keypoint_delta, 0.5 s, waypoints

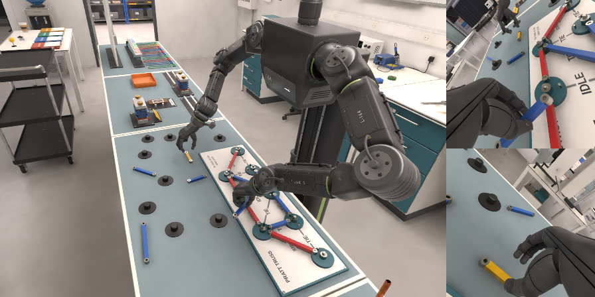R -136 685 1028, 0 100 0, -92 0 -39, 31, tips 13 18 105, 20 61 105, 5 61 105, -9 34 56, -18 33 50. L 92 670 678, 2 100 -1, 76 -2 -65, 6, tips 13 -31 105, 18 -51 106, 4 -50 106, -8 -34 56, -18 -33 50. Base. Camera 737, 2 55 83, 100 -3 0

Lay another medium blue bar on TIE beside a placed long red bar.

R500500500504500502496500498t500500499i499500500m500500500l500500500 L616500444502500518502501486t500478491i499511496m500509496r500500500l500500500 B500500500
